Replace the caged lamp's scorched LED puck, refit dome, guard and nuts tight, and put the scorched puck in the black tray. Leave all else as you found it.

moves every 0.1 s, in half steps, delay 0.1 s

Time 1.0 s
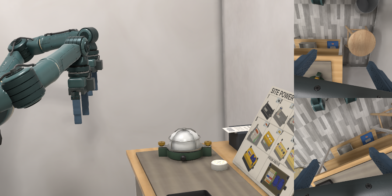C510 R445580612500600500505500600110e422543542 L443577710499600500506500600110e372534733

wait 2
L499500503
L500500507498498497500
L499502513497498495500
L497504517494498494500e485514510
L498504518494496494500e482516512
L497504521492496491500e479524516
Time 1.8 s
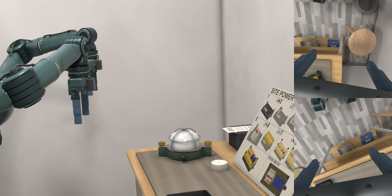C510 R446580612500600500505500600110e422543542 L442578713502600497504503600110e369537735

L498508523491496489500e478528517
L499510524491498489500e476536518
L501512523490498488500e477542520
L503516519488498486500e480548520
L509520513486500485500e486552519
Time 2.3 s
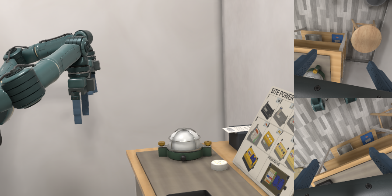C510 R445580612500600500505500600110e422543542 L442581720515598486502514599110e363548740

L513522508486502485500e492558517
L517524501486504485500e495562515
L525524491486508483500e508564512
L533522481485510481500e511566510
L537520469485512481500e523564506
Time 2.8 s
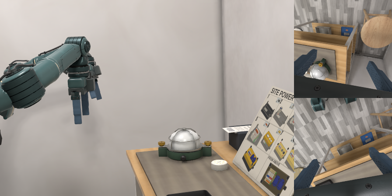C510 R445580612500600500505500600110e422543542 L447586719527593473509525596110e363565744

L541516457486516483500e532564501
Re499498498 L542512444487518484500e544556495
L539508436490520488500e548544493
L530506425491524494500e554532488
L521504419494526499500e555524485
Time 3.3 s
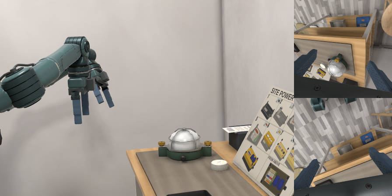C510 R445580612500600500505500600110e422543542 L458590703532584456531535589110e375578742

L515500416497528499500e556518483
L511496414500528500500e561504479
L508492414503530501500e561496477
L503488417507530500500e560486475
L497488423511528502500e557476474
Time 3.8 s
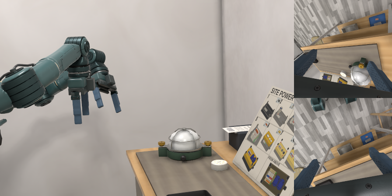C510 R446580612500600500505500600110e422543542 L461589682520584450551534579110e392579737

L490488430514526503500e550472474
L486486438517526503500e547464474
Re500496500 L482488447519524504500e540456474
L481490457520522506500e532456476
L483488466522518505500e528450474
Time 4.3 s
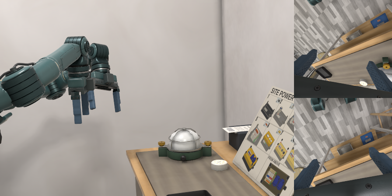C510 R446580612500600500505500600110e422543542 L457586665506592461568525569110e404569729

L482486473523516502500e524448475
L482486480523514502500e520450475
L484486487523512502500e516454477
L486488490522510500500e513456477
L488488493520508501500e507458481
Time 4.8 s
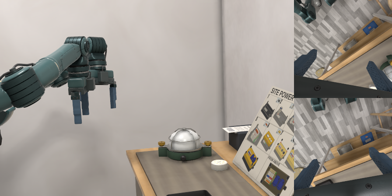C510 R445580612500600500505500600110e422543542 L453582660500598481577512563110e408556723

L489490498517506501500e503462483
L491490501516504499500e502466484
L494492502514502500500e501472487
L494492502512502500500e501478490
L496494501509502499500e498482494
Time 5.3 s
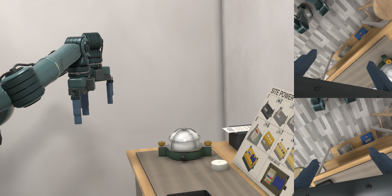C510 R445580612500600500505500600110e422543542 L450580659500600496579503561110e409547719

L497496502
L498498501503500501500
hold
hold
R500496500 L500496500
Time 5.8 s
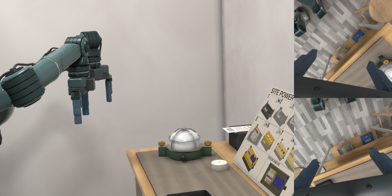C510 R446580612500600500505500600110e422543542 L450579659500600500580500560110e409546719

R500486500e501490502 L500486500e499484498
R500468500e501474502 L500468500e499468498
R500456500e501460502 L500456500e500458500
R500454500e500454500 L500454500e500456500
R500460500e500458500 L500460500e500458500
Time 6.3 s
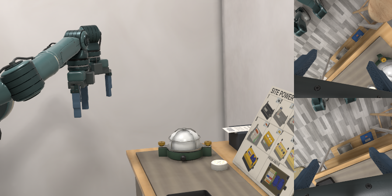C510 R445571612500600500505500600110e422535542 L450570660500600500580500560110e409538719

R500474500e502470499 L500474500e501468502
hold
hold
hold
hold
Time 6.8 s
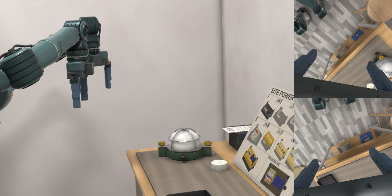C510 R446568612500600500505500600110e422531542 L450567660500600500580500560110e409534719

hold
B501501501
B507505507
B517512516
B528519526
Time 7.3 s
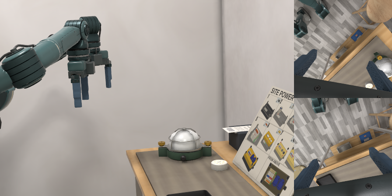C510 R448568616500600500503500600110e427531546 L451567663500600500578500562110e410534722

B536525535
B542530542
B547534546
B550537548
B550537549
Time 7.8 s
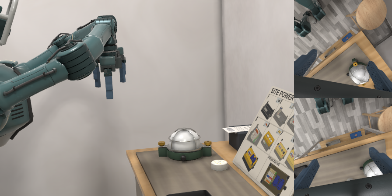C510 R470568649500600500487500599110e459531576 L466567696500600500568500574110e415534748

L500500500 B548535547
B545533544
B540529539
B533523532
B523517523
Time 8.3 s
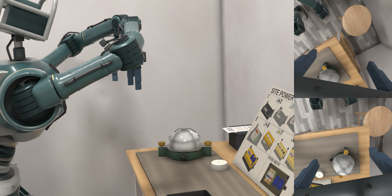C510 R487568687500600499471501596110e486531611 L475567733500600500555500584110e416534773

B514510514
hold
hold
hold
hold
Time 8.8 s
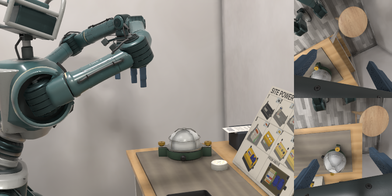C510 R487568690500600500470500595110e490531616 L475567736500600500554500584110e416534777

hold
hold
hold
R519512497500536500460
R538524492500572500460
R547530488500590500460
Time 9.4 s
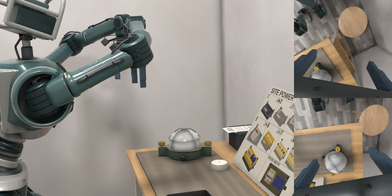C510 R490570690500600500487500599104e490532615 L475567736500600500554500584110e416534777

R547528491500592500460
R547528491500592500460
R548528490500592500460
R547530488500592500464
R548530490502592499500e502502492
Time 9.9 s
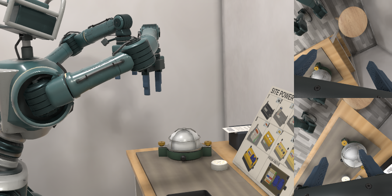C510 R504578686499600499572501569054e492534613 L475567736500600500553500584110e416534777

R548530490502592499500e501500494
R547528491500592500500 L502502496500500500460
R547528491500592500500 L513516477500500500460
R547530491500592500500 L527534454500500500460
R547530488500592500500 L537546435500500500460
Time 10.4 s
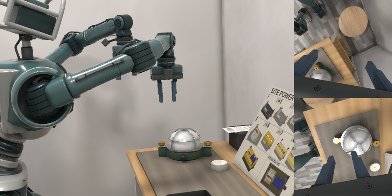C510 R517586684500600500600500490036e492536612 L478570731500600500554500584091e420534776

R546528489500592500500 L541552428500500500460
R547528491500592500500 L544554425500500500460e562502459
R548530490500590500500 L544556425500500500464
R548530490500592500500 L543556424
R548530490500592500500 L543554424
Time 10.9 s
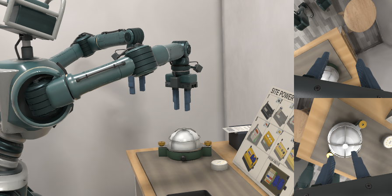C510 R530594681499600500558500419036e493540615 L489585711499600500554500584046e436536764

R547528491499592498500 L543554424
R547530488499592498500 L543554424e554516441
R547528491500592500500 L543554424
R546530489500590500500 L543554427
R542534491500582500500 L538558434
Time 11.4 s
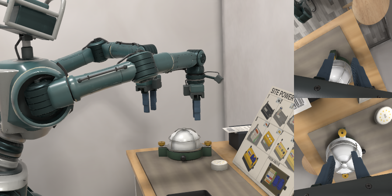C510 R541601679500600500485500401036e493545621 L499598693499600500554500584037e452542748

R533542492500568500500 L530560447
R519552497500540500500 L518562469
R509556499499514498500 L508556490e510522489
R503536501 L502534499
R500512500 L500512500
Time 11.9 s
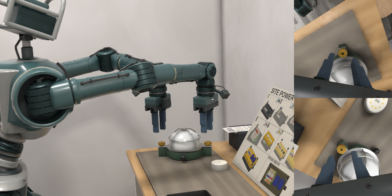C510 R547614677500600500446500416036e493553625 L505614684499600500554500584037e457549740

hold
hold
hold
hold
R504516502 L503518498
R507532503 L508536497
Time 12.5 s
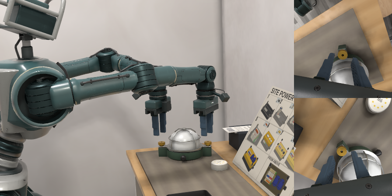C510 R548614677500600500447500415036e493554625 L505614683500600500554500584037e457550740

R506536501 L506540498
R503528501 L503530498
R501524502 L500524500
R500522500 L500522500
R500514500 L500516500
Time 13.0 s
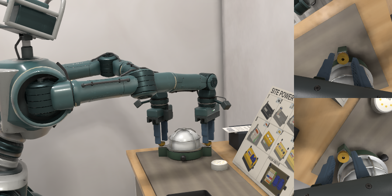C510 R548622678500600500447500415036e493559628 L506623683500600500554500584037e458555739

hold
hold
R500500500500500500478 L500498500500498500478
hold
hold
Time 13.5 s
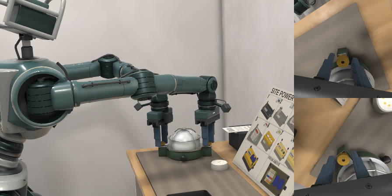C510 R548624678500600500447500415026e493559628 L506624683500600500553500585026e458555739

hold
hold
hold
R500500500500494500500 L500500500500494500500
R500500500500456500500 L500500500499456498500
R500500500500420500500 L500500500499420498500e498490501
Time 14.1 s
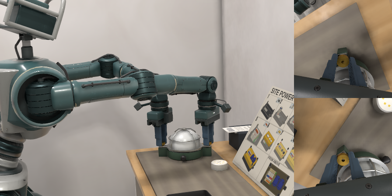C510 R548624678500600500451500413024e493559628 L506624683500600500549500587025e458555739

R500500500500436500500 L500500500500438500500
L500500500500476500500
hold
hold
R500500500500450500500 L500500500500450500500
